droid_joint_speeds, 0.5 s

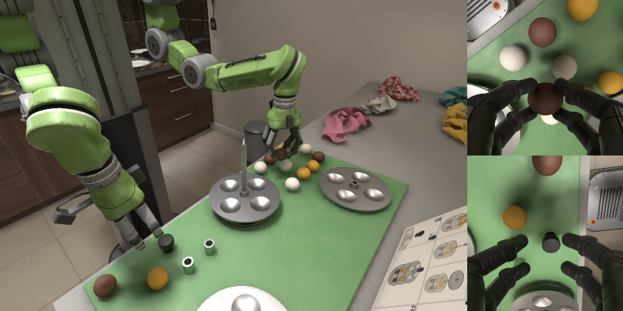R joints 7 -16 64 62 66 -142 -122, 487 -200 121, 2 17 -98, -100 9 -1, 37, tips 18 -26 146, 18 26 147, -18 26 146, -18 -26 146. L joints 5 -7 60 54 50 -135 -79, 518 237 103, 0 1 -100, 57 82 1, 17, tips 19 17 146, 18 -16 146, -18 -16 146, -18 17 146. Torso joints 816. Base. Camera 852 -306 503, -59 60 -55, 73 68 -3

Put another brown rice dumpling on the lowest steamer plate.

[0.24, 0.06, -0.24, 0.13, -0.36, 0.07, -0.35, 0.71, 0.000, 0.000, 0.000, 0.000, 0.000, 0.000, 0.000, 0.000, 0.000, 0.000, 0.000, 0.000, -0.40, 0.06, -0.12, 0.07, 0.00, 0.00, -0.61, 0.99, 0.000, 0.000, 0.000, 0.000, 0.000, 0.000, 0.000, 0.000, 0.000, 0.000, 0.000, 0.000, 0.001, 0.000, 0.000, 0.000]
